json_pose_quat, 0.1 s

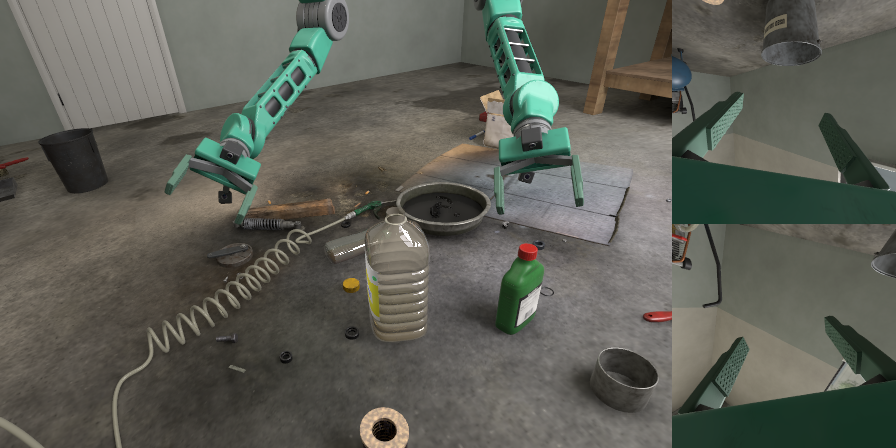R 423 -399 500, 99 -11 -10, 4 83 -55, 104. L 438 135 442, 87 -30 -40, 41 88 25, 104. Base. Camera 1004 -197 772, -86 0 -51, 5 99 -9
{"right": {"position": [0.423, -0.399, 0.500], "rotation": [0.631, -0.175, 0.721, -0.229], "gripper": 0.104}, "left": {"position": [0.438, 0.135, 0.442], "rotation": [0.550, 0.248, 0.798, -0.016], "gripper": 0.104}, "base": [0.000, 0.000, 0.000]}

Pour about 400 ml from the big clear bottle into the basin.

{"right": {"position": [0.420, -0.353, 0.463], "rotation": [0.599, -0.279, 0.726, -0.191]}, "left": {"position": [0.423, 0.122, 0.420], "rotation": [0.528, 0.323, 0.785, -0.020]}}
